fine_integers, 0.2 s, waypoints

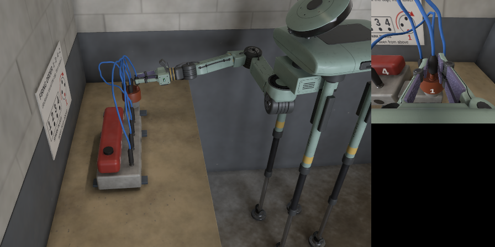R 802 -337 204, 97 -17 -14, -17 -98 1, 21. Base. Camera 1009 1198 1091, -22 -77 -60, -96 27 2
80166,-33737,20406,22824,-1946,19729,2065,0,0,0

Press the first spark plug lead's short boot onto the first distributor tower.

80168,-33734,20365,22843,-2001,19728,0,-8,-2,0
